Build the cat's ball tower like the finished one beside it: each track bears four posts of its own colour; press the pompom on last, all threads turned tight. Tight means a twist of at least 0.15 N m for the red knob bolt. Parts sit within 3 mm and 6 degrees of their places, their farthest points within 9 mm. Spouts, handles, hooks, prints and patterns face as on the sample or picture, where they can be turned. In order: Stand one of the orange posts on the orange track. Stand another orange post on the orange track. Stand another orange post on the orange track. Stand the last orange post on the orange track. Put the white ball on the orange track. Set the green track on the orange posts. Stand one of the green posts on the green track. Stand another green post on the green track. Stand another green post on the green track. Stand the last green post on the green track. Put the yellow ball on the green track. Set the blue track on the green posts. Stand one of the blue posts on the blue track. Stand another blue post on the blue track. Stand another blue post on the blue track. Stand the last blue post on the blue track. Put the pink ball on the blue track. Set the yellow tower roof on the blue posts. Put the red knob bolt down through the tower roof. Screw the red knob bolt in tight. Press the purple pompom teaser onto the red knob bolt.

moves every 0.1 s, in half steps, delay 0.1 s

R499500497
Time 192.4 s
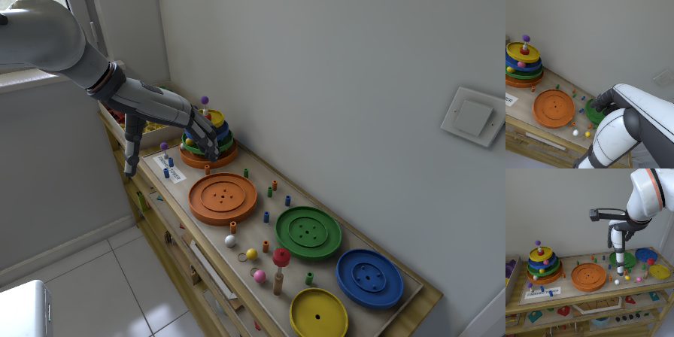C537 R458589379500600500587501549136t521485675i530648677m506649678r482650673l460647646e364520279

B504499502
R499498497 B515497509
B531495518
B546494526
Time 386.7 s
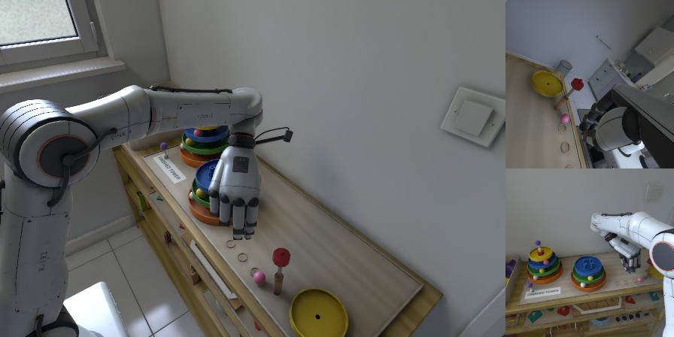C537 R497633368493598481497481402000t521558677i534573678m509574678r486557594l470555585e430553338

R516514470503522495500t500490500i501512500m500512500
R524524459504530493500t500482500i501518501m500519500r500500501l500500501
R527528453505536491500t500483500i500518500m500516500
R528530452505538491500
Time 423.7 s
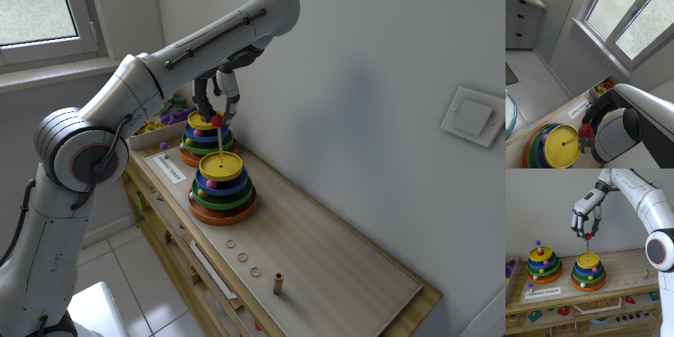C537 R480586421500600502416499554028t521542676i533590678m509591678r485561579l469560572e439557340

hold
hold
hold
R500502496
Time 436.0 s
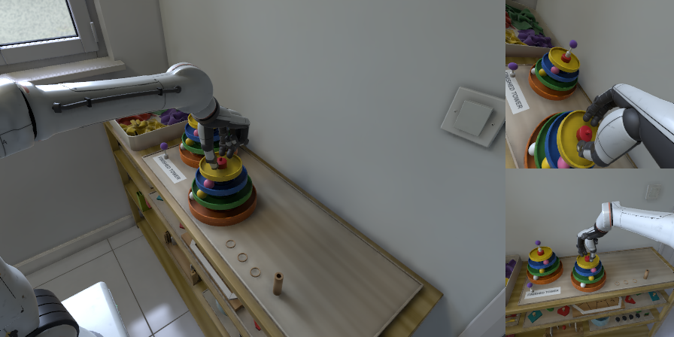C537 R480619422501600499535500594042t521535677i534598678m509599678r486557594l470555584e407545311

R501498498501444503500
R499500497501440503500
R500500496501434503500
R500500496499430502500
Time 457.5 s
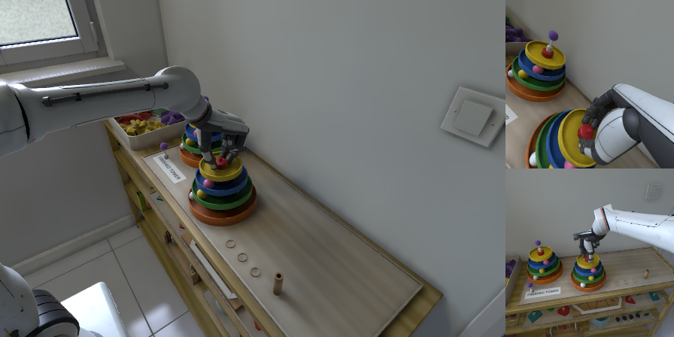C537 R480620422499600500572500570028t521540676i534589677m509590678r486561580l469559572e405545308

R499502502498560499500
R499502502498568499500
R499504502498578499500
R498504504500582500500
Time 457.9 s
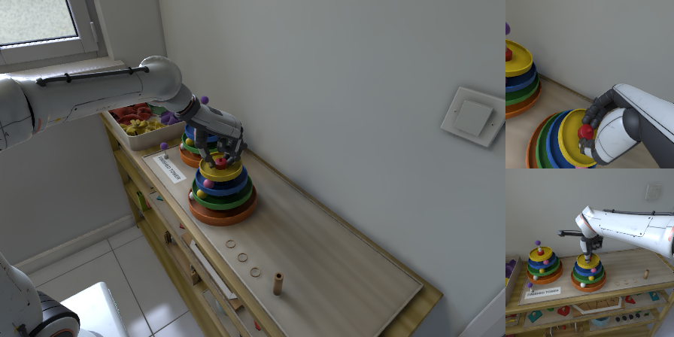C537 R480620422500600501596500528028t520540676i534589677m509590678r486561580l469559572e408545315

R498506504499584502500t504517496
R498506504497586501500
R498506504497586501500
R499506502497586501500
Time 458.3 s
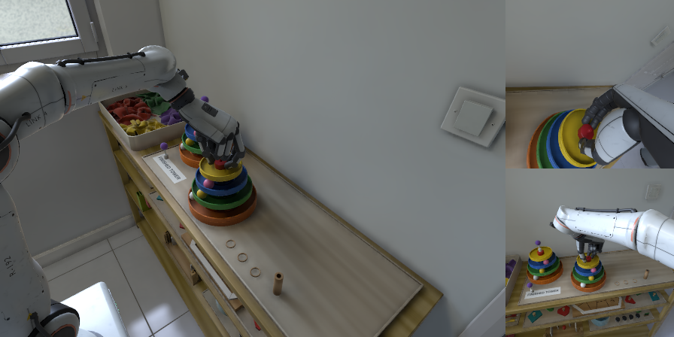C537 R480620422501600501596500473027t520541676i534589677m509590678r486561580l469559572e412547328

R501506503498582504500
R502506501498564504500
R502506501499542502500
R502506501499520502500
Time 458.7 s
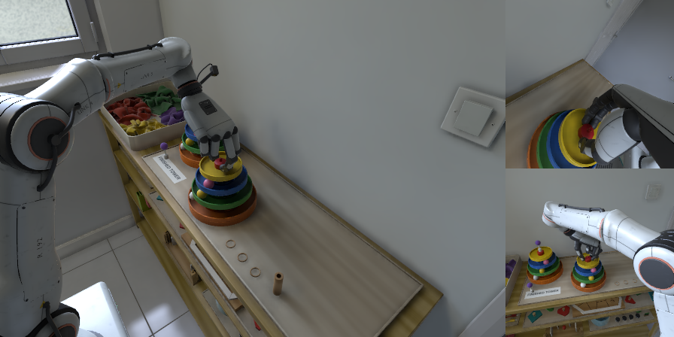C537 R480620422501600500564500423027t520541676i534589677m509591678r486561580l469559572e419554347

hold
hold
R500504500t503510498i499496499m499494498
R500502500t501502500i500499500m500499500
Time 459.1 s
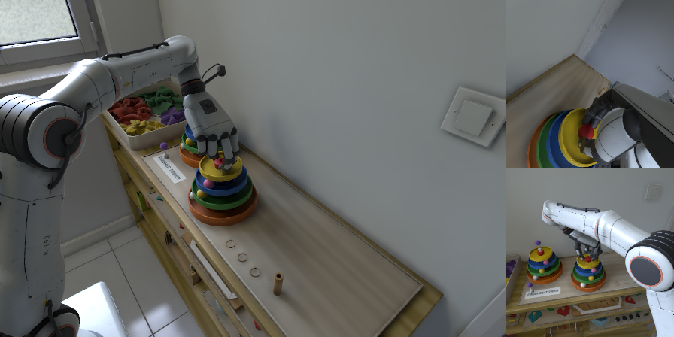C537 R480620422500600500560500420027t520541676i534589677m509591678r486561580l469559572e420555349

R501500498500498500500t500499500i500501500m500501500
R501498498500496500500t500499500i500501500m501501500
R498498499500490500500t500499500i500502500m500502500
R498498499502480501500t500498500i500503500m500502500
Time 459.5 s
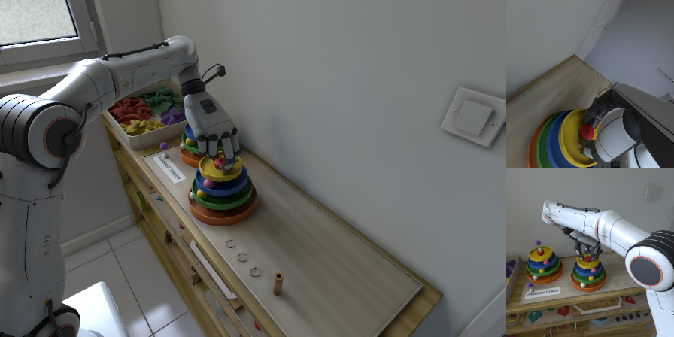C537 R480620422500600500562500421031t520539676i534591678m509593678r486561580l469559572e420555348

R496498498502454501500t500495500i500506500m500506500r500499502l500499502
R496498498501426498500t501496500m500506499r500500505l501496504
R496494498501412498500i500504500r500498505l501498507
R497494496503406499500m500501500r500497509l501499504
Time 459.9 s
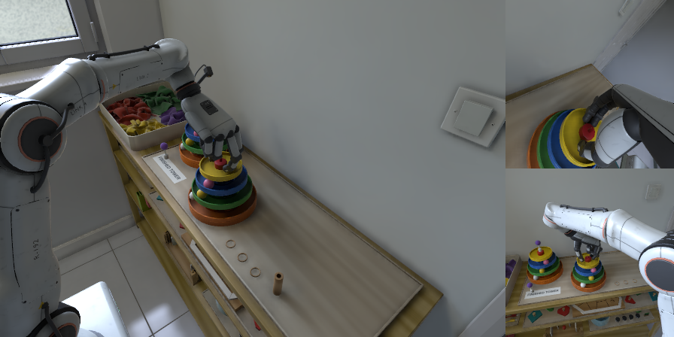C537 R480621423500600499588500452042t521535676i534597678m509599678r486560583l469556575e414549334

R498494495503402499500i499501500m500499500l501500503
R498494495503400499500r499501505l501500502
R502492496504406497500m500499500r500500503l500500502
R502492496505422498500l500500502
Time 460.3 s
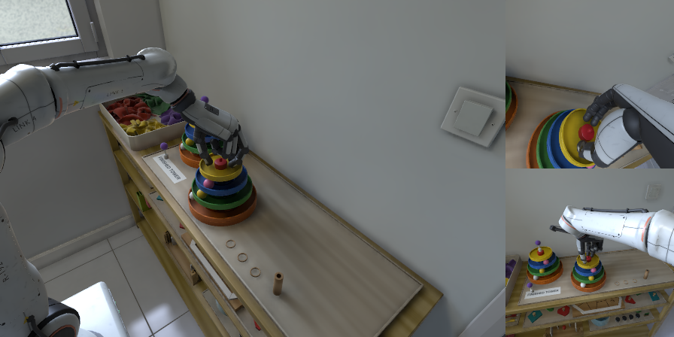C537 R480620422499600498597501522043t521535676i533598678m509599678r486558591l470556580e408545315

R502494496504434500500r500499502l500500502
R502496496503440499500l501500503
R502496496503442499500
R501496498503448499500l501500502
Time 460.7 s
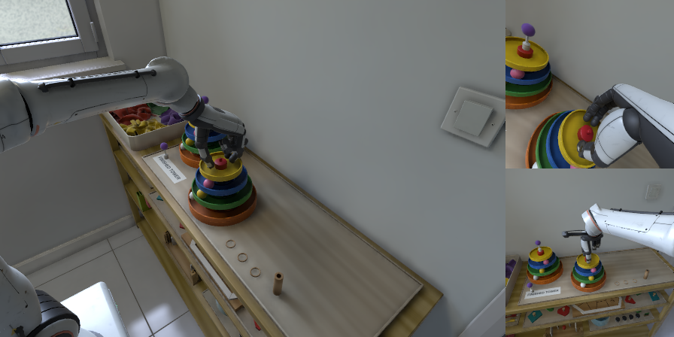C537 R480620422500600499574501567042t521535676i533598678m509599678r486557594l470556583e405545309

R501496498503450499500
R499498497502448501500
R500498496502448501500
R501498498502448501500
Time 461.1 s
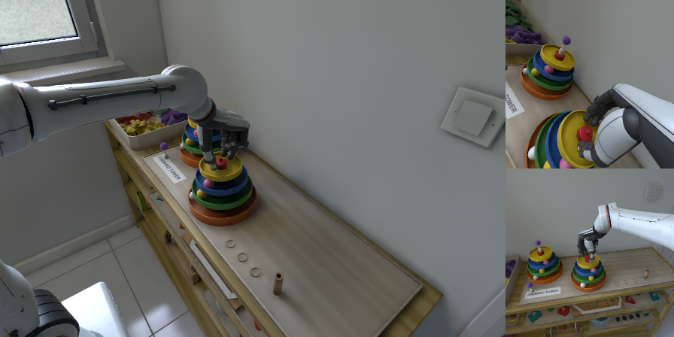C537 R480620422501600499548501588042t521535676i533598678m509599678r486557594l470556585e406545309

R499498497502448501500
R499500497501448503500
R500500496501442503500
R502500496501436503500
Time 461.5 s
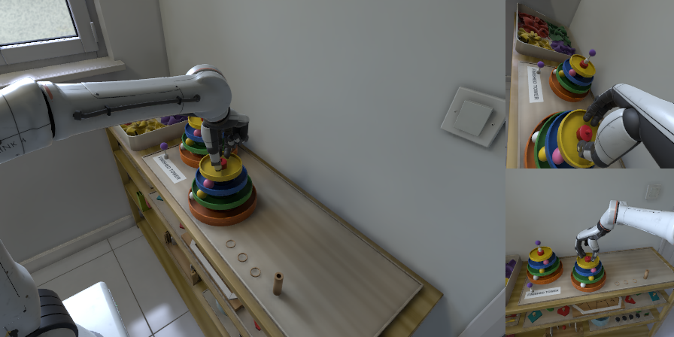C537 R480619422501600500510500599042t521535676i533598678m509599678r486557594l470556585e410545314

R499500497499432502500
R499502497499424502500
R500502496499416502500
R502502496498412504500
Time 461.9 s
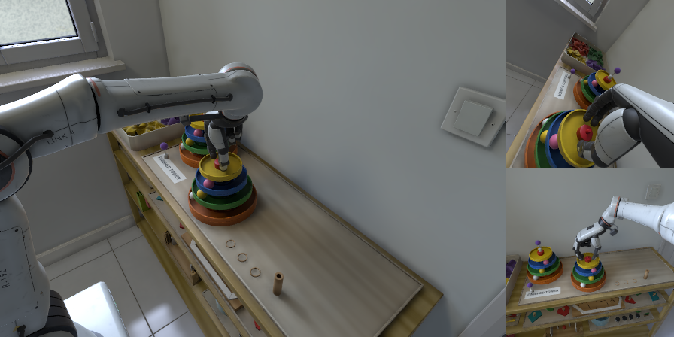C537 R479620422502600501460500592042t521535676i533598678m509599678r486557594l470556585e421547323

R502502496496414503500
R501502498496414503500
R499500497496428503500
R499500497496446503500
